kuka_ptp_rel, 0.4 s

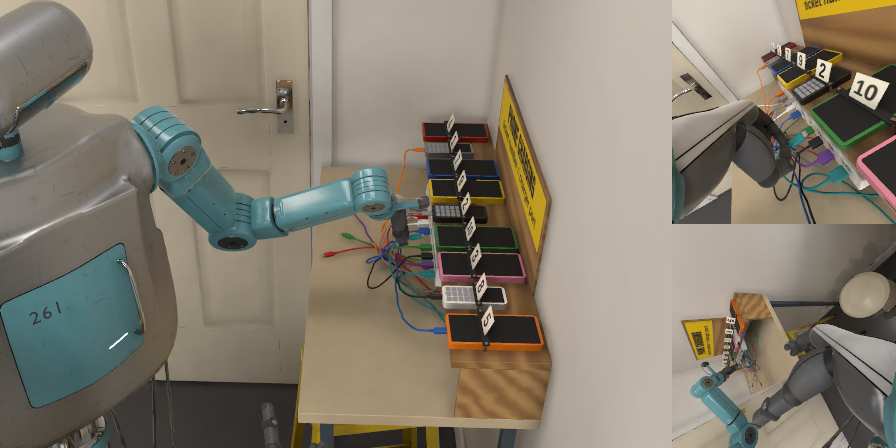R joints 55 7 -64 57 -60 63 -124, 433 124 201, -59 78 21, 35 48 -80, 96, tips 15 -12 123, 21 106 124, 4 106 125. L joints -11 29 46 109 -6 -102 93, 209 674 133, 24 20 -95, 64 -77 0, 0, tips 17 -39 107, 19 -53 108, 6 -45 63. Torso joints 415. Base. Camera 986 -414 1072, -55 62 -56, 75 67 0

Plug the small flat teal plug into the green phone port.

R: PTP_REL {A1 0.01, A2 -0.02, A3 0.01, A4 -0.05, A5 0.01, A6 0.02, A7 -0.02}
L: PTP_REL {A1 0.44, A2 0.03, A3 -0.29, A4 -0.37, A5 -0.45, A6 -0.19, A7 0.46}
L: SET_thumb({thumb_x -1.9, thumb_y 9.0, thumb_z 7.0})
L: SET_index({index_x -1.9, index_y -8.0, index_z 7.0})
